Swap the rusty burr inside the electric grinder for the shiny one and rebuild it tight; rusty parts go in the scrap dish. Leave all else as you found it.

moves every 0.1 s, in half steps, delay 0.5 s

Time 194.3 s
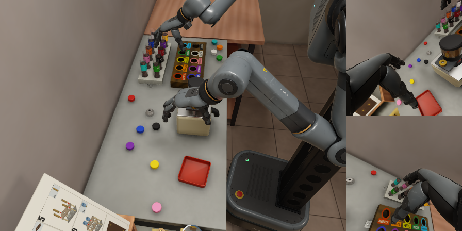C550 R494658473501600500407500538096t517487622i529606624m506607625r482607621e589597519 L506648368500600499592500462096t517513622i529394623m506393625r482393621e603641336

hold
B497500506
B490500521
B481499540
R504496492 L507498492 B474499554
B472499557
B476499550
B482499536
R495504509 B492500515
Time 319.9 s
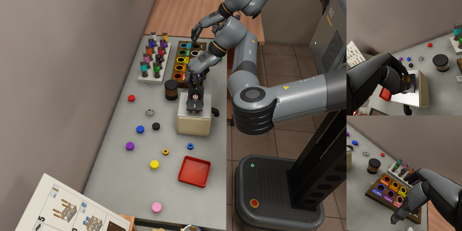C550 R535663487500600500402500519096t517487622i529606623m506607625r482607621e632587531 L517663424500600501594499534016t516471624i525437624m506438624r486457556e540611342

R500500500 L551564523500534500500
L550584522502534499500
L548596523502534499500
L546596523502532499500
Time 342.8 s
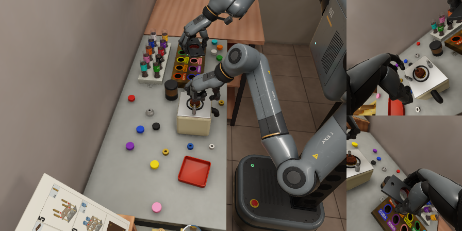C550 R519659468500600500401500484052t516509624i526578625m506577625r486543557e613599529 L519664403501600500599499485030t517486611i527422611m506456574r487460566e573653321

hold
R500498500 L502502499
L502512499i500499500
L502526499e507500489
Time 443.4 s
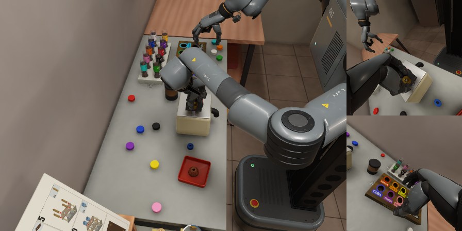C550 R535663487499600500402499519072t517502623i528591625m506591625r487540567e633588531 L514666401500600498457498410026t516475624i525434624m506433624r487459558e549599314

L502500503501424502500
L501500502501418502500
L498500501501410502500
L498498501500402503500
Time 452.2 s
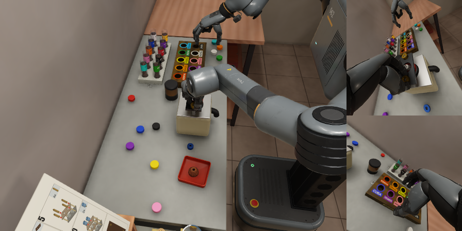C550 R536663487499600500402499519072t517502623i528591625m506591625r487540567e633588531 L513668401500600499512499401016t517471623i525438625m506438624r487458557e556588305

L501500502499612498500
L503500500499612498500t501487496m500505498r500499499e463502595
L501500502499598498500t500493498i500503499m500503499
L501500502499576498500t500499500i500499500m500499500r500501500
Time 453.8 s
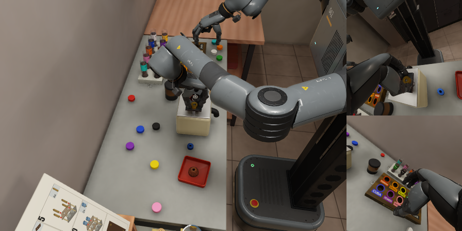C550 R535663487499600500402499519072t517502623i528591625m506591625r487540567e633588531 L514667401499600499412499453025t516475624i525433625m506434624r487458558e542599328

L500498500501426502500r500500502
L498498501501430502500
L501500502501434502500r500500501e516484485
L501500502501438502500r500500501
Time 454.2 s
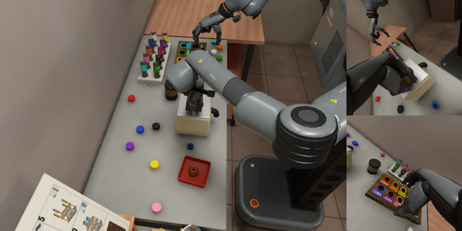C550 R535663487499600500402499519072t517502623i528591625m506591625r487540567e633588531 L514666401500600498473498404025t516474624i525432625m506433624r487460563e551594311

L501500502501434502500
R499500498 L500502500501422502500
L497498500501410502500
L496498501501400502500e475538527
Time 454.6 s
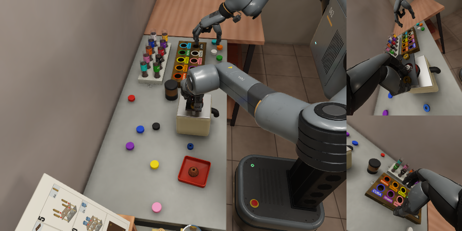C550 R535663487499600500402499519072t517502623i528591625m506591625r487540567e633588531 L513666401501600499527498404025t516474624i525432625m506433624r487460566e556586305

L497498502500394503500
R501500502 L497500502500392503500
L498500501500394503500e449530578
R501500502 L499502498498410501500
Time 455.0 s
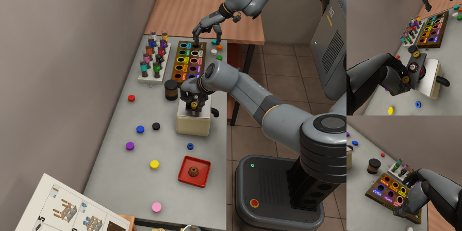C550 R535663487499600500402499519072t517502623i528591625m506591625r487540567e633588531 L514667401501600499572498431025t516474624i525432625m506433624r487460567e558590302

L502502499497432500500t500498500i500502500m500501500
R499500498 L500506497497454500500t500495500i500505500m500505500
L500510497498474501500
Lt501500500i499505500m500505500
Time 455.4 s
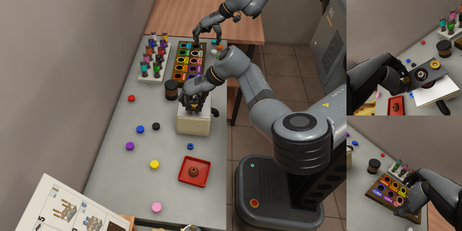C550 R535663487499600500402499519072t517502623i528591625m506591625r487540567e633588531 L513667401501600501600499502025t516474624i525432625m506433624r487460567e551598310

Li499505500m500505500
L499502498499500498500t501495499i500502500m500501500
Lt501488497i500503498m500502498r500500498
Lt501482495i500505497m500504497r500500497
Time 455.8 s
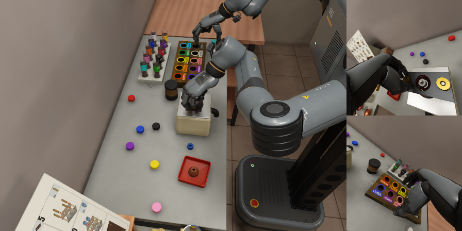C550 R535663487499600500402499519072t517502623i528591625m506591625r487540567e633588531 L513667401500600501589500546021t516473624i525435625m506435624r487460567e545603322

L500502500i500506498
L500502500500518500500m500505498r500500497
L499500498500540500500r500500497
L497502500502566499500e523472449
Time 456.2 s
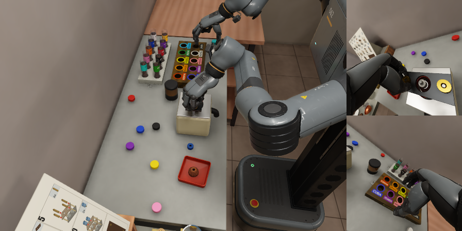C550 R535663487499600500402499519072t517502623i528591625m506591625r487540567e633588531 L513668401500600500587500548018t517473624i525438625m506439625r487460567e544604324

L498502501502590499500t501486496r500500497
R500500500 L500502503502604499500
R500500500 L500502503502606499500e547468433
L500504503502606499500r500499497
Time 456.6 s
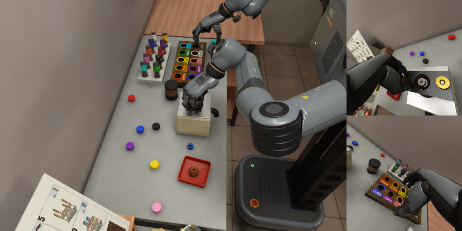C550 R535663487499600500402499519072t517502623i528591625m506591625r487540567e633588531 L513668401500600500592500540016t516471623i525437625m506438624r487460563e545604323

L501504504500606500500
R500502503 L502504503502592499500e510448497
L501504502500574497500
L501504502500566497500r500499499
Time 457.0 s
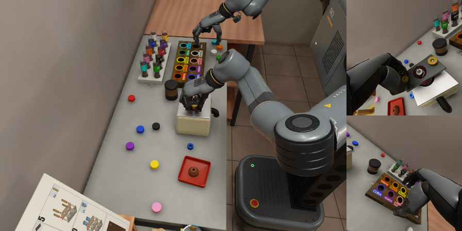C550 R535663487499600500402499519072t517502623i528591625m506591625r487540567e632588531 L513668401501600500597499475016t517471623i525438625m506438624r487460560e552598310

L501504502500560497500
L501504502500556500500
L502504503500546500500
hold
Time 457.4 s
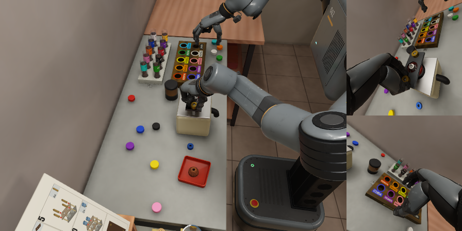C550 R535663487499600500402499519072t517502623i528591625m506591625r487540567e633588531 L513668401500600499557499418016t517471623i525438625m506439624r487459557e557589303

R497500500 L504504502t497485496i500507498m500503499r500499500
hold
hold
L503504500499534498500e489528506
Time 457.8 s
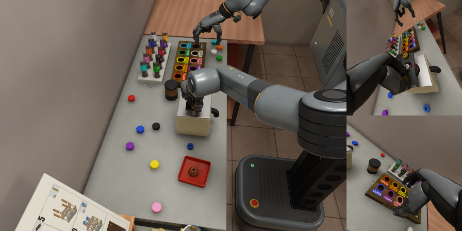C550 R536663487499600500402499519072t517502623i528591625m506591625r487540567e633588531 L513668401499600499518500402016t518471623i525437625m506439623r487458556e555581307

L503504500499564498500
L504504502500576497500
L504502502500572497500
L505502504502548499500
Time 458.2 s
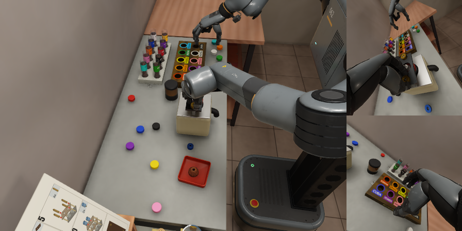C550 R535663487499600500402499519072t517502623i528591625m506591625r487540567e633588531 L513668401500600500513500401016t518471623i525438625m506439624r486457556e555581308

hold
Lt495486496
hold
L504502502499508498500
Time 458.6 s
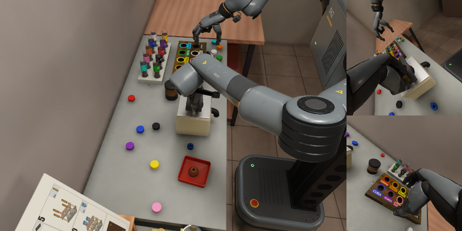C550 R535663487499600500402499519072t517502623i528591625m506591625r487540567e633588531 L513668401499600499471499404016t518471623i525437625m506439624r486457556e551588311

R501500502 L502502503499534498500
L501502504499560498500e474516545
L499500506500574500500
L501500504500572500500
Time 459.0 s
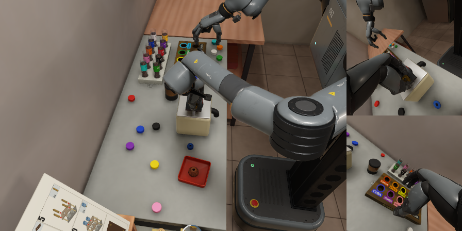C550 R535663487499600500402499519072t517502623i528591625m506591625r487540567e633588531 L513668401499600500458500409016t519471624i525437625m506438624r486457556e549591313

L502500503500546497500
hold
hold
hold
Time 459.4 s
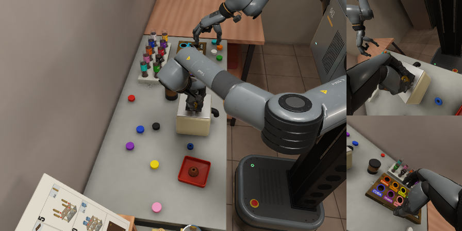C550 R535663487499600500402499519072t517502623i528591625m506591625r487540567e633588531 L514668401499600499433499425016t516471623i525438624m506437624r486457556e547593318

R500500500 L504500499t500489497i500506498m500503499
R500500500 Lt500496499i500502499m500501499
Lt500501500i500499500m500499500
Lt500501500m500498500
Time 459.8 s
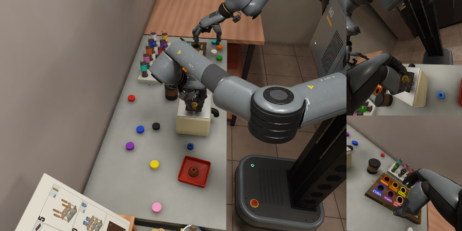C550 R535663487499600500402499519072t517502623i528591625m506591625r487540567e633588531 L513668401500600500416500446016t515471623i525437625m506439624r486457556e543596325

L503500500t500501500i500498500m500498500
Lt500501500i500497500m500498500
Lt500503500i500495500m500496500
Lm500497500
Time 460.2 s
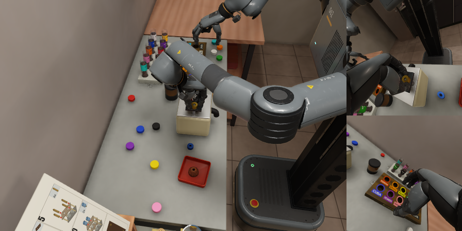C550 R535663487499600500402499519072t517502623i528591625m506591625r487540567e633588531 L513668401500600500416500446018t515472624i525437624m506439624r486457556e543596325

Lt501503499
Lt501501500
L500498500t500499500
L500490500t500499500
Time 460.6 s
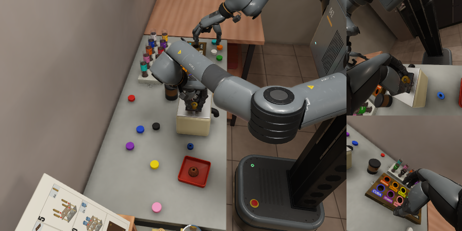C550 R535663487499600500402499519072t517502623i528591625m506591625r487540567e633588531 L514668401500600500416500446023t514475624i525435624m506436624r486457556e543596325

L500480500m500499500r500501502
L500474500t501499500m500498500r500501505
L500476500498496501500t501501500i500497500m500496500r500501505
L501486502498474501500t502501500r500501505e510482480
L501496502500446500500r500501505e521478458
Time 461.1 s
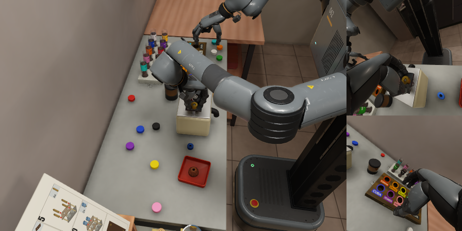C550 R535663487499600500402499519072t517502623i528591625m506591625r487540567e633588531 L514668401500600500416500446028t515477623i525432624m506434624r486457556e543596325

L500500497501420502500t501501500r500501504
L500500497501402502500r500501503
L502500496501400502500e543460441
L502500499501408502500e538448460
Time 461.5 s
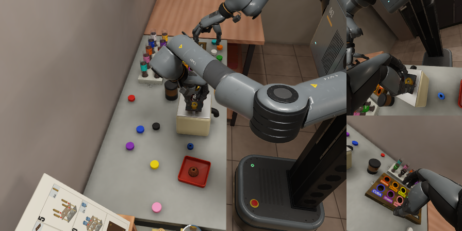C550 R535663487499600500402499519072t517502623i528591625m506591625r487540567e633588531 L514663401500600499418499443029t516476623i526430625m506431624r487458561e543594324

R501500502 L500500503501418502500r500500501
L500498503501430502500
L500498497501442502500e519472488
L500498490503458500500
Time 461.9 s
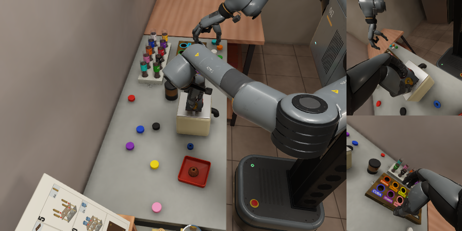C550 R535663487499600500402499519072t517502623i528591625m506591625r487540567e633588531 L514663401500600499466499406032t517477623i526429625m506429624r487460566e550589313

L498496481503468500500
L495496474500468500500
L493496472500466500500
L493496472500464500500
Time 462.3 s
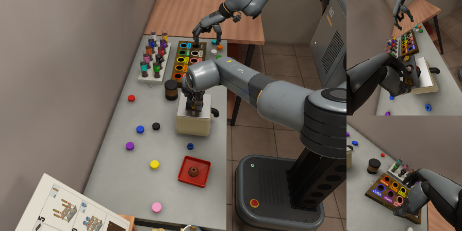C550 R535663487499600500402499519072t517502623i528591625m506591625r487540567e633588531 L514663401500600499523499403032t517477623i526429625m506429624r487460567e557579306

L495494474500464500500
L493496472500464500500
L495506471500466500500
L495524474500468500500
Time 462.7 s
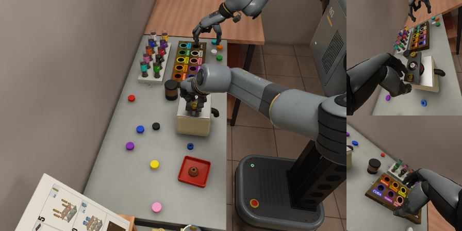C550 R535663487499600500402499519072t517502623i528591625m506591625r487540567e633588531 L513662396501600500548499412032t517477623i526429625m506429624r487460567e561578302

L494548477500470500500
L495576481500474500500e487540503
L498594484500478500500e482552506
L496602485500480500500e480562510
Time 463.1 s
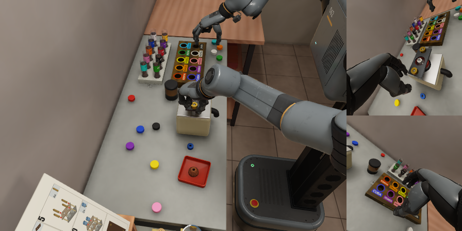C550 R535663487499600500402499519072t517502623i528591625m506591625r487540567e633588531 L512661390501600500569499428032t517477623i526429625m506429624r487460567e565581297

L496600485500480503500e483566511
Re500504500 L498592484500480503500e487562510
L499580486500484500500
L497558490500488500500
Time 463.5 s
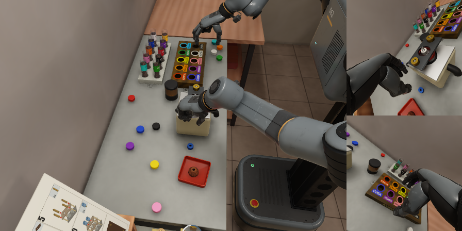C550 R535663487499600500402499519072t517502623i528591625m506591625r487540567e633588531 L511674385501600500583499444032t517477623i526429625m506429624r487460567e565587296

R500500500 L499538493501492502500
L500516497
L500502500500500500500
L500498500
